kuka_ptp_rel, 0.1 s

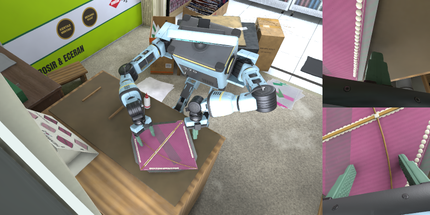R joints 110 19 -73 71 -96 76 -29, 637 -40 24, 9 38 -92, 98 -22 0, 80. L joints 146 32 -121 119 -98 75 127, 488 179 33, 23 20 -95, -66 75 0, 0. Torso joints 288. Base. Camera 1151 362 1034, -56 -34 -75, -53 85 1

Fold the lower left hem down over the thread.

R: GRIP(80.4)
L: PTP_REL {A1 -0.28, A2 -0.38, A3 0.07, A4 -0.55, A5 -0.02, A6 -0.09, A7 -0.09}
L: GRIP(0.1)
